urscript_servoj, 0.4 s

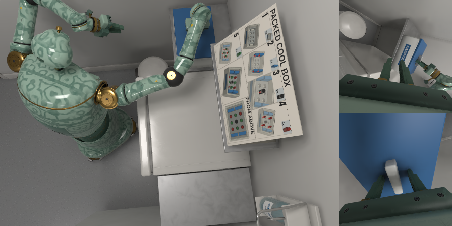R joints 136 56 -102 60 -118 119 -64, 620 -482 158, 19 9 -98, -46 89 0, 59. L joints 132 10 -82 114 -129 78 133, 464 -135 195, 49 -57 -66, 42 -50 75, 20. Torso joints 157. Base. Camera -50 -613 1277, 19 8 -98, 38 -93 0
servoj([2.3749, 0.9859, -1.7743, 1.0449, -2.0655, 2.0813, -1.1138]) # right
rq_move(117) # right
servoj([2.3008, 0.1791, -1.4289, 1.9866, -2.2488, 1.3595, 2.3150]) # left
rq_move(209) # left
set_torso([0.157])
set_base([0.000, 0.000, 0.0000])

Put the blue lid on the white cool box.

servoj([2.4197, 0.9447, -1.7979, 0.9815, -2.0801, 2.1351, -1.1664]) # right
servoj([2.2994, 0.1792, -1.4296, 1.9860, -2.2489, 1.3585, 2.3147]) # left
set_base([0.000, 0.000, 0.0006])
